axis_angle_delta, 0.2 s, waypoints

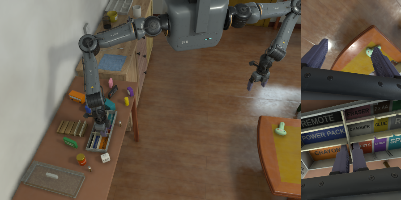R 325 -587 705, 1 1 -100, -95 31 0, 13. L 187 399 746, 0 0 -100, -14 99 0, 94. Base. Camera 1256 -470 1974, -66 11 -74, 19 98 -2

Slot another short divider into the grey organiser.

right position: 0.1 -0.1 1.9; rotation: 0.00 0.00 1.00 1.0
left position: 0.0 0.0 0.0
base: 0.0 0.0 0.0
